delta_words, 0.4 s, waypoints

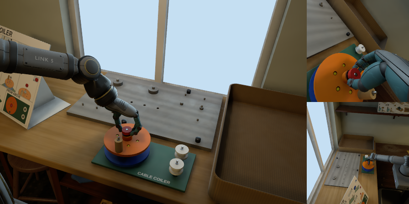R -55 509 595, -1 100 1, 98 1 -20, 22, tips 13 22 104, 20 56 105, 5 56 105. Base. Camera 613, 2 56 83, 100 -4 0

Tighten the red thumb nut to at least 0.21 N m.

R down 1 near 1 tipnear 1 cw 7 open 3t501499500i500502500m500501500 B500500500
